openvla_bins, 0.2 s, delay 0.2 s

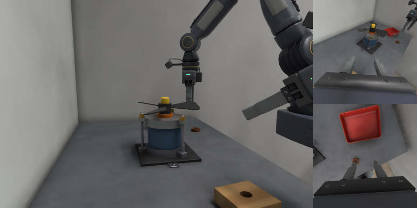R 132 -10 900, 1 99 15, 27 -15 95, 52. L 188 11 427, -64 45 63, 65 -12 75, 56. Base. Camera 235, -1 -99 -15

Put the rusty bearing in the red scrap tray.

128 141 130 128 133 128 120 128 128 128 128 128 128 129 128 128 128
